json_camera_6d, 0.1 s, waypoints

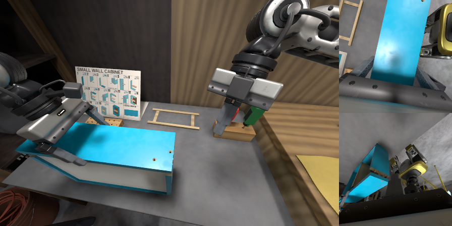R 115 36 262, -28 90 35, 80 41 -44, 0. L -208 76 310, 37 69 62, -12 70 -70, 105. Base. Head 0 44. Camera 542, 0 -72 -70
{"right": {"position": [0.115, 0.036, 0.262], "rotation": [0.536, -0.155, 0.830, 0.798, 0.415, -0.437], "gripper": 0.000}, "left": {"position": [-0.208, 0.076, 0.310], "rotation": [0.920, -0.188, -0.344, -0.119, 0.701, -0.703], "gripper": 0.105}, "base": [0.000, 0.000, 0.000], "head": [0.000, 0.770]}

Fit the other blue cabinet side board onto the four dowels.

{"right": {"position": [0.115, 0.037, 0.262], "rotation": [0.533, -0.154, 0.832, 0.795, 0.428, -0.430], "gripper": 0.000}, "left": {"position": [-0.208, 0.082, 0.319], "rotation": [0.916, -0.195, -0.352, -0.128, 0.688, -0.714], "gripper": 0.094}, "base": [0.000, 0.000, -0.001], "head": [-0.001, 0.763]}
